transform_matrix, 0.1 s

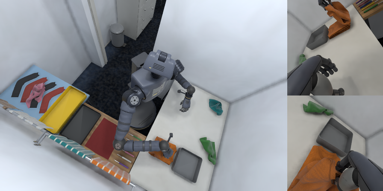R 518 -198 946, -17 -5 -98, 94 28 -18, 1, tips 7 36 124, 21 49 125, 2 53 128, -13 46 121, -28 49 109. L 340 212 894, 0 0 -100, -70 72 0, 46, tips 15 -16 124, 21 -77 125, 4 -77 125, -13 -77 122, -28 -80 109. Base. Camera 306 -433 2085, -22 32 -92, 62 77 12
right matrix: -0.284 0.944 -0.170 0.518 0.959 0.279 -0.052 -0.198 -0.002 -0.177 -0.984 0.946; gripper: 0.001; thumb: 0.007 0.036 0.124; index: 0.021 0.049 0.125; middle: 0.002 0.053 0.128; ring: -0.013 0.046 0.121; little: -0.028 0.049 0.109
left matrix: -0.718 -0.697 0.001 0.340 -0.697 0.718 0.000 0.212 -0.001 0.000 -1.000 0.894; gripper: 0.046; thumb: 0.015 -0.016 0.124; index: 0.021 -0.077 0.125; middle: 0.004 -0.077 0.125; ring: -0.013 -0.077 0.122; little: -0.028 -0.080 0.109
base: 0.000 0.000 0.000

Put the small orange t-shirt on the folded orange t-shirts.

right matrix: -0.315 0.936 -0.156 0.532 0.949 0.311 -0.052 -0.190 0.000 -0.164 -0.986 0.936; gripper: 0.000; thumb: 0.021 0.082 0.097; index: 0.017 0.022 0.110; middle: 0.006 0.034 0.117; ring: -0.012 0.041 0.118
left matrix: -0.718 -0.697 0.000 0.340 -0.697 0.718 0.000 0.213 0.000 0.000 -1.000 0.893; ring: -0.013 -0.078 0.122
